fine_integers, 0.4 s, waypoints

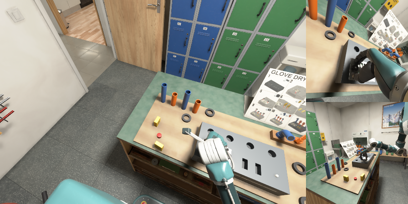R 430 -101 106, 0 -1 -100, 95 -31 0, 35, tips 15 22 124, 23 72 125, 6 72 125, -10 40 64, -22 39 58. Base. Camera 121 28 731, 57 25 -79, 40 -92 0
43026,-10138,10562,25384,18380,-37,3470,1453,2216,12414,2339,7187,12517,626,7185,12525,-955,3967,6439,-2152,3892,5797,0,0,0

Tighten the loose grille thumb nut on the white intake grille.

43030,-10250,10598,15619,27246,-72,3421,1416,2197,12431,2338,7087,12517,675,7167,12487,-952,4012,6582,-2134,3902,5867,3,-11,-3
